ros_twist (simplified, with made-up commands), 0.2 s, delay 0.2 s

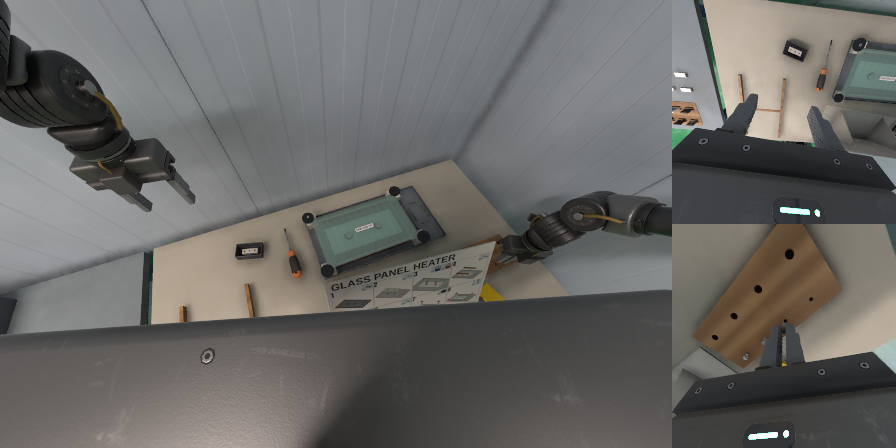R 343 -568 907, 1 -1 -100, -22 -97 0, 7. L 389 303 1248, 0 0 -100, 16 -99 0, 70. Base. Camera 116 -5 1601, 49 -3 -87, -6 -100 0

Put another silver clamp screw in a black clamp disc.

right_twist: {linear: {x: 0.073, y: 0.152, z: 0.038}, angular: {x: 0.00, y: 0.00, z: 0.00}}
right_gripper: {position: 0.000}
left_twist: {linear: {x: 0.000, y: 0.000, z: 0.000}, angular: {x: 0.00, y: 0.00, z: 0.00}}
left_gripper: {position: 0.070}
cmd_vel: {linear: {x: 0.000, y: 0.000}, angular: {z: 0.00}}
